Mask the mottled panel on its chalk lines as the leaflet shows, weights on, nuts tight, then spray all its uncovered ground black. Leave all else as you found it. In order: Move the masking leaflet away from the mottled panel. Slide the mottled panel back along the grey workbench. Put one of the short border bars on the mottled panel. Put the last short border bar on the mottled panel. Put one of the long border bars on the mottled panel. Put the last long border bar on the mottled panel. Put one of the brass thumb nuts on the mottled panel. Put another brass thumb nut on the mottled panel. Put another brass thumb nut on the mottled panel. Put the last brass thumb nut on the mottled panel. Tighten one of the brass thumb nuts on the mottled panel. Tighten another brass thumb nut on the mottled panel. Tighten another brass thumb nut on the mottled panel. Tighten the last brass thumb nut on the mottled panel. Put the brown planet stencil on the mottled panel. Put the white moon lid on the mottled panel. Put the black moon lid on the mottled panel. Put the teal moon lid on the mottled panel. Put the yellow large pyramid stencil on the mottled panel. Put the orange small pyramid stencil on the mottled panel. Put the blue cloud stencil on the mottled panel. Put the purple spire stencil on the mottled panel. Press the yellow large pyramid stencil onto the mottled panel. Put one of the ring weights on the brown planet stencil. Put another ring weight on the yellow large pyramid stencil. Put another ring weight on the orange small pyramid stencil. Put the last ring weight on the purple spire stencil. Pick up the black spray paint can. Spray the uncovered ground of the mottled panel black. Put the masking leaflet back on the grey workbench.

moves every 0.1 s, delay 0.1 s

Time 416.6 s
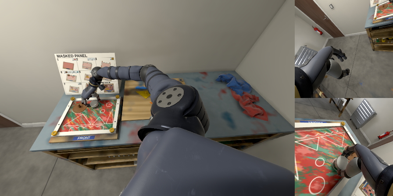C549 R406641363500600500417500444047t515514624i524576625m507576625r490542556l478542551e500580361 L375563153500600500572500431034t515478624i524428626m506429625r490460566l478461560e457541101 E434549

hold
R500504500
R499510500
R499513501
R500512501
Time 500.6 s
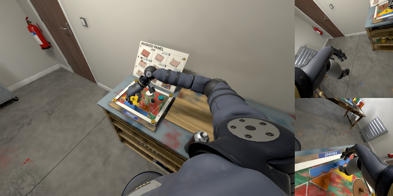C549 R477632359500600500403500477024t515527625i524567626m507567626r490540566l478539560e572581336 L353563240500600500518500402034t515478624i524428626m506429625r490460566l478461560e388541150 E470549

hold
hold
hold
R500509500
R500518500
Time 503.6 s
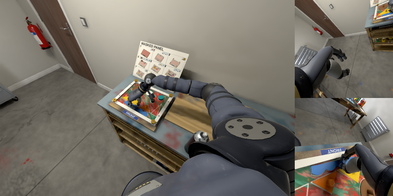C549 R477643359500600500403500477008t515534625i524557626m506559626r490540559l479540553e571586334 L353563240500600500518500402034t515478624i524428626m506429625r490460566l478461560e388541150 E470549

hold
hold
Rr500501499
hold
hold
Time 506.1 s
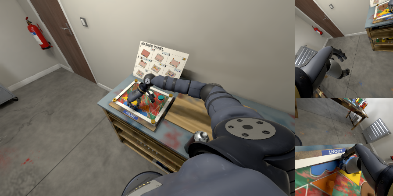C549 R476644358500600500404500473008t515534624i523557625m506559626r490542557l479541552e570586334 L353563240500600500518500402034t515478624i524428626m506429625r490460566l478461560e388541150 E470549

Rt500502500i500499500m500499500
Rt500499500i500501500m500501500
Rt500498500i500503500m500502500
R500501500t500497500i500504500m500503500
Rt500495500i500506500m500505500r500500501
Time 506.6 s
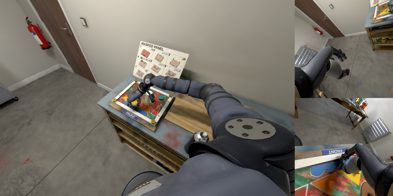C549 R476644358500600500404500473011t515533625i524558626m506560626r490542557l479541552e570586334 L353563240500600500518500402034t515478624i524428626m506429625r490460566l478461560e388541150 E470549

Rt500495500i500507500m500506500r500500502l500499503
Ri500507500m500504499r500497504l500499504
Ri500507500r500497504l500499502
Ri500506500r500498504l500500502
Ri500502500r500500502l500500503
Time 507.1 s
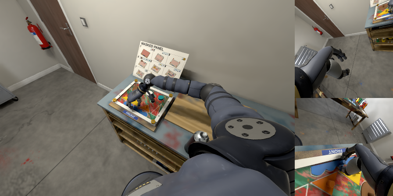C549 R476644358500600500404500473024t515527625i523566625m506566625r490540561l478540556e570586334 L353563240500600500518500402034t515478624i524428626m506429625r490460566l478461560e388541150 E470549

Ri500499500r500500502
Rr500500502
Ri501498500l501500501
hold
Ri500499500r500501501
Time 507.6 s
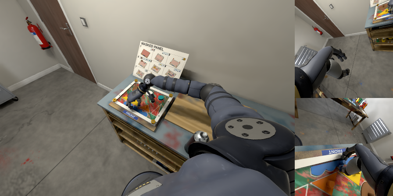C549 R476644358500600500404500473025t515527625i524567625m506566625r490539565l478540559e570586334 L353563240500600500518500402034t515478624i524428626m506429625r490460566l478461560e388541150 E470549

Rr500501501
hold
hold
hold
hold
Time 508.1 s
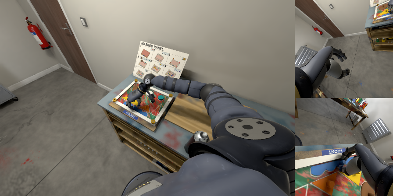C549 R476644358500600500404500473024t515527625i524566625m506566625r490540566l479540559e570586334 L353563240500600500518500402034t515478624i524428626m506429625r490460566l478461560e388541150 E470549

hold
hold
R500499500
R500498500t500505500i500497500m500496500
Rt500506500i500496500m500495500
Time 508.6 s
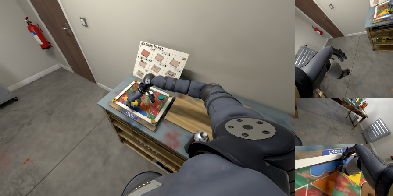C549 R476644358500600500404500473024t515527625i524566625m506566625r490540566l479540559e570586334 L353563240500600500518500402034t515478624i524428626m506429625r490460566l478461560e388541150 E470549

Rt500506500i500496500m500495500
Rt500506500i500496500m500495500
Rt500506500i500496500m500495500
Rt500501499i500496500m500498500
Ri500496500m500500499
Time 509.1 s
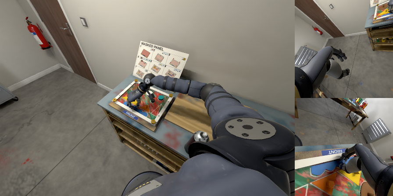C549 R476644358500600500404500473011t515534625i524560625m506560626r490540566l479540559e570586334 L353563240500600500518500402034t515478624i524428626m506429625r490460566l478461560e388541150 E470549

Rt500500499i500496500
hold
Rt501506499i500499500m500497500
Rt501509498i499499499m500496499r500500497l500500498
Rt501508498
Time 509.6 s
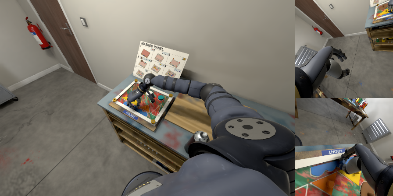C549 R476644358500600500404500473010t515533624i524557626m506560625r490540566l479540559e570586334 L353563240500600500518500402034t515478624i524428626m506429625r490460566l478461560e388541150 E470549

Ri499497498r500500497l500500497
Rm500496498r500500497
Rr500500497l501500498
R500499500t500507498r500500497l501501498
R500498500r500500497l500501498
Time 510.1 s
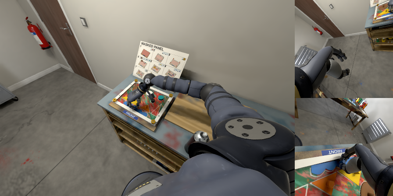C549 R476644358500600500404500473009t515535624i523557625m506559625r490540561l479540556e570586334 L353563240500600500518500402034t515478624i524428626m506429625r490460566l478461560e388541150 E470549

R500498500r500501498l500500498
Rt501508498r499501498l500500498
Rl500501498
Rm500496498r500501498
Rm500495498l500501499
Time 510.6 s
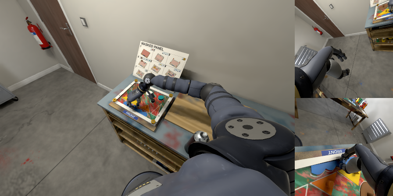C549 R476643358500600500404500473008t515535624i524557625m506559625r490541558l479541552e570586334 L353563240500600500518500402034t515478624i524428626m506429625r490460566l478461560e388541150 E470549

Rt500508497r500501499
Rr499501499
Rt500509497
hold
Rr500501500
